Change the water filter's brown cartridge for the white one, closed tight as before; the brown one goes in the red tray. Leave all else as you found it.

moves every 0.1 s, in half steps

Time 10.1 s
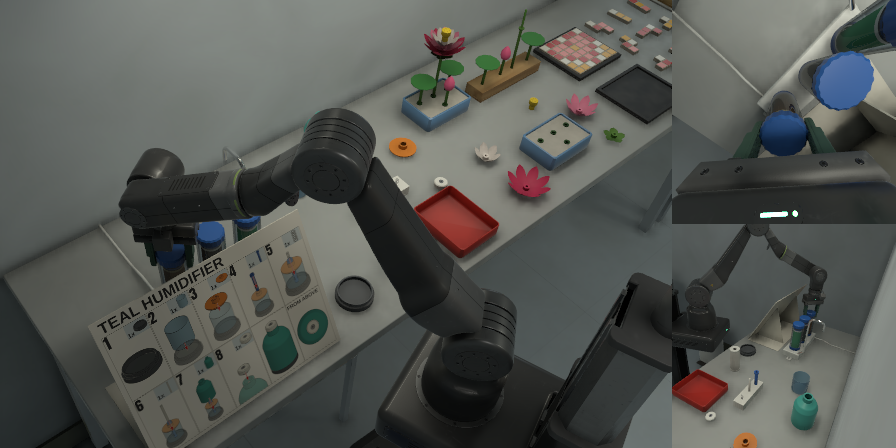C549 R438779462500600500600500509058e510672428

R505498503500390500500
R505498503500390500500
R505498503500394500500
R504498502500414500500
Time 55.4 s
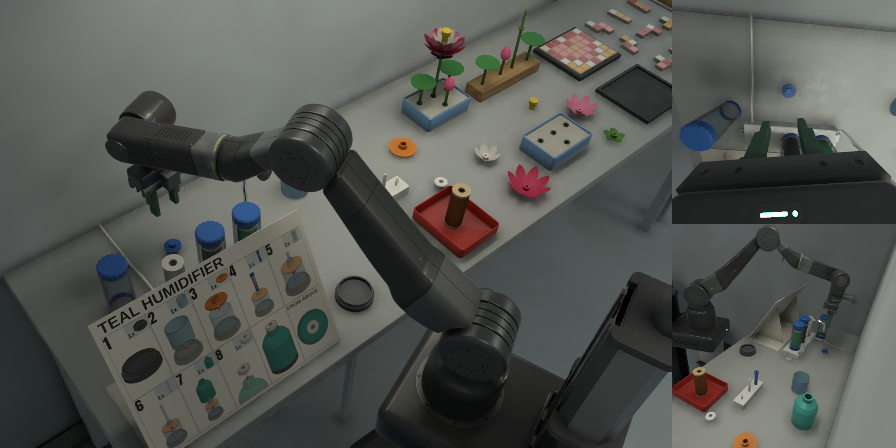C549 R430778496500600499566500575038e501687446

R495598527502510501500
R500588513502508501500
R501572507
R502548501500502500500
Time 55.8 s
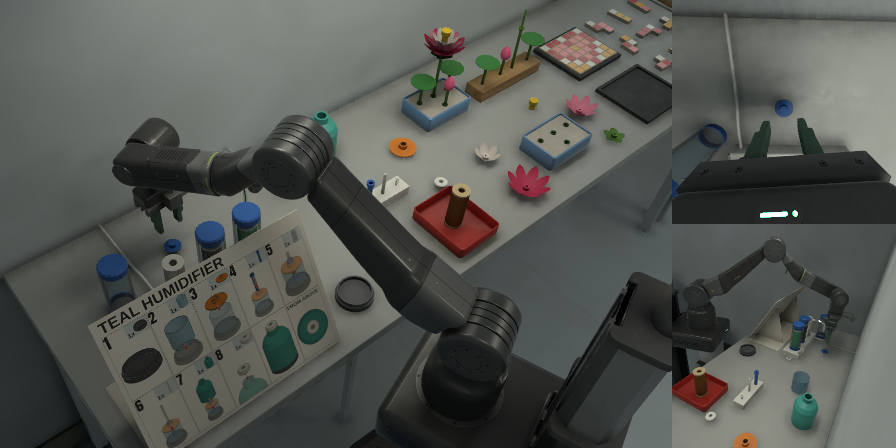C549 R429797500500600500570500571038e495696451

R501528498
R501512498
hold
hold
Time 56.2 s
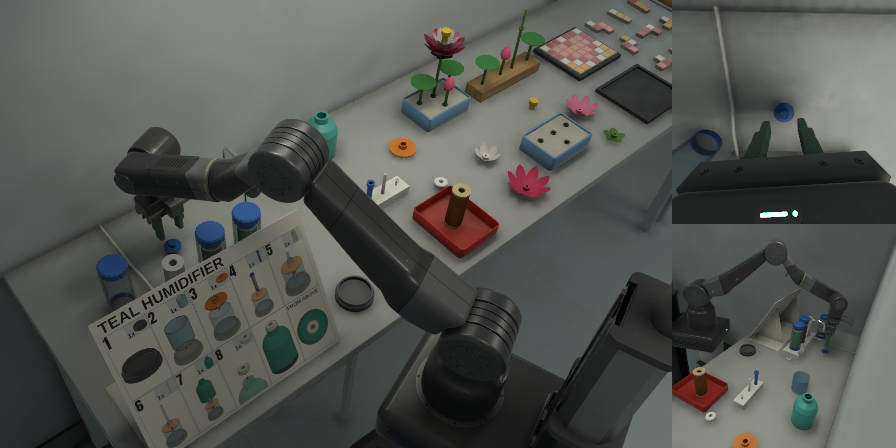C549 R429801500501600500571500571038e494698451

hold
R500506500
R500516500
R503530499
R503538499
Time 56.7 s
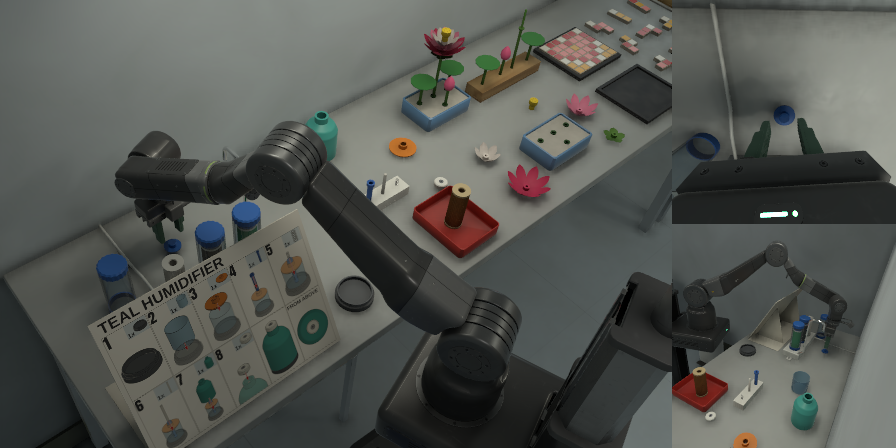C549 R429805500501600500570500571038e493700452

R500534500
R500526500501500503462
R503518499
R503512499
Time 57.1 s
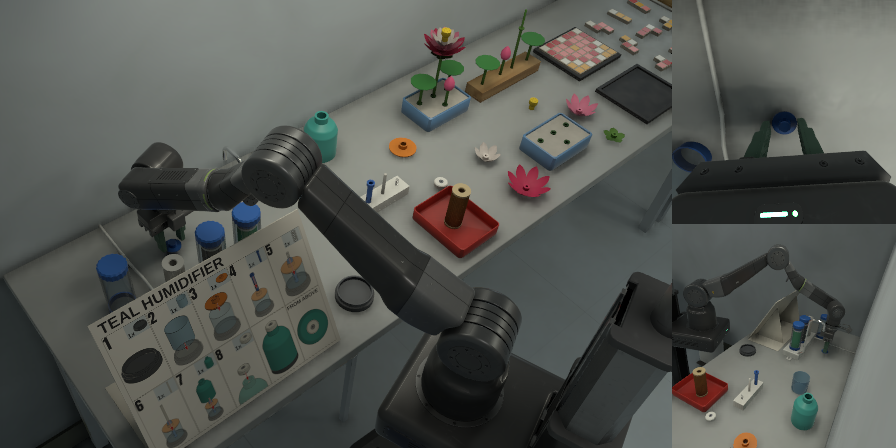C549 R429811500500600500570500571038e491703453

hold
hold
hold
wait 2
R503488499
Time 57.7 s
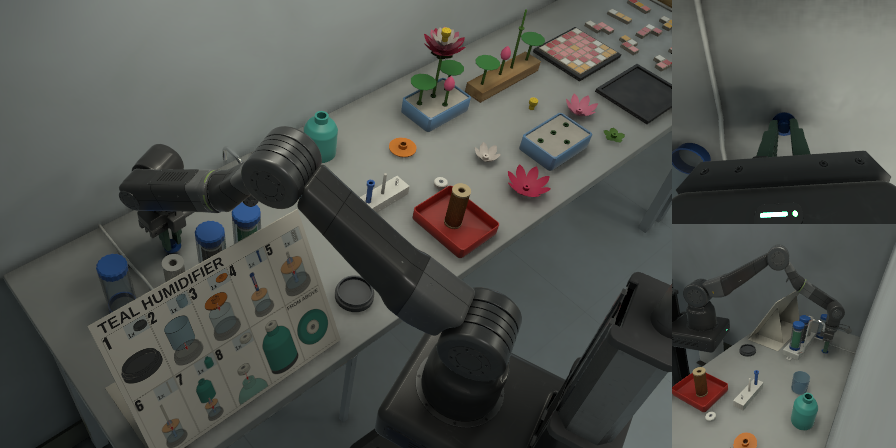C549 R429812500500600500570500571016e491703453

R503470499
R501442498
R502420496
R504402493500496500500
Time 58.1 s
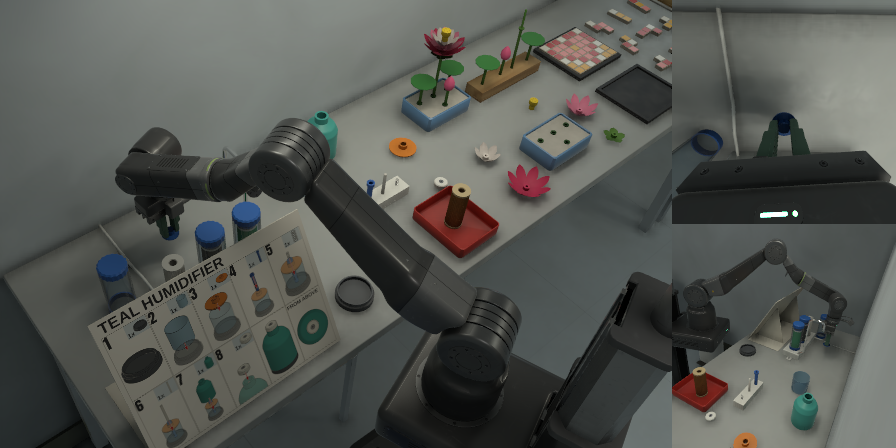C549 R429798500499600500570500571016e495697451

R505394487500492500500
R506392480500490500500
R508396472499490497500
R512402459499490497500
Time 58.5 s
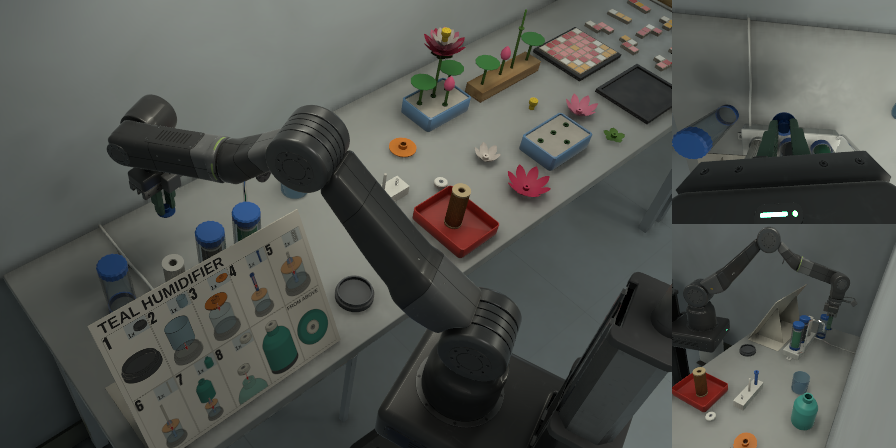C549 R430776495500600500565500576016e501686446

R514408447500488500500
R520420431500488500500
R524436420500490500500
R523456408500492500500
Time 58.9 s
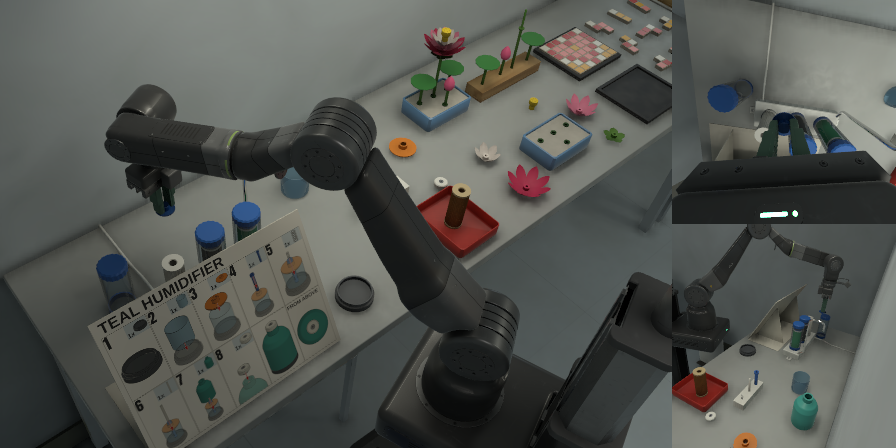C549 R434760479500600501558500581016e510674436

R524476406498492499500
R522498419498494499500
R518516439500496500500
R511522465
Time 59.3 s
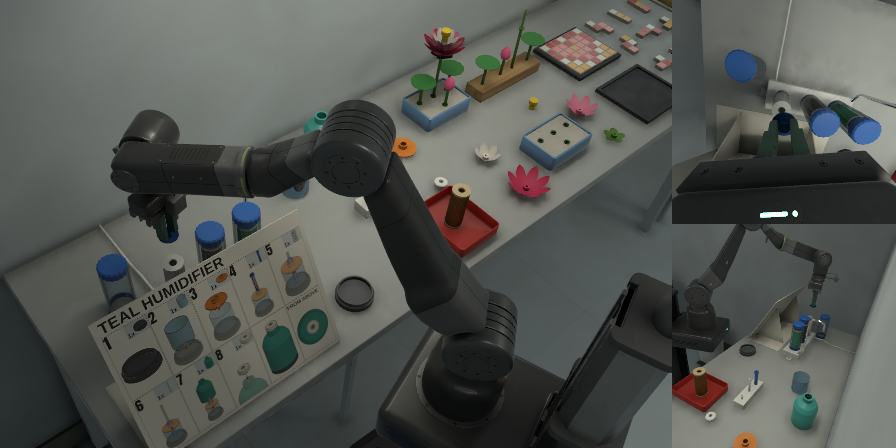C549 R438761463500600501555499584016e516668428

R505520487
hold
R503502499
R503498499
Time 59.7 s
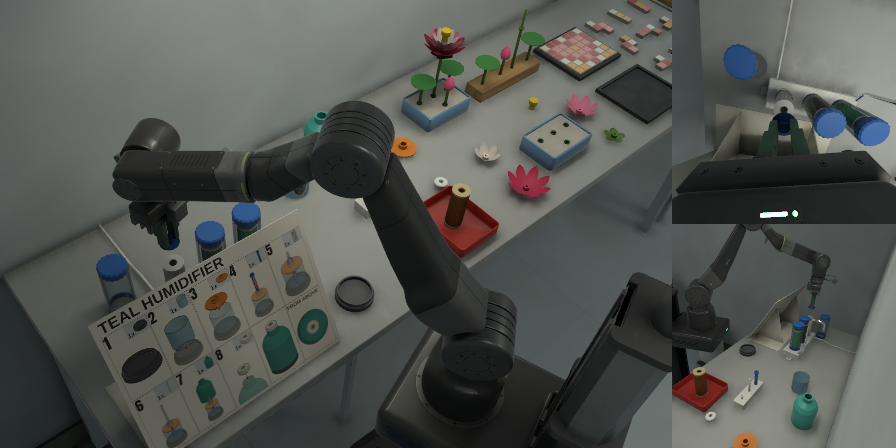C549 R438763463500600501555500583016e516668427

hold
R502500501
R502508501
R503520499
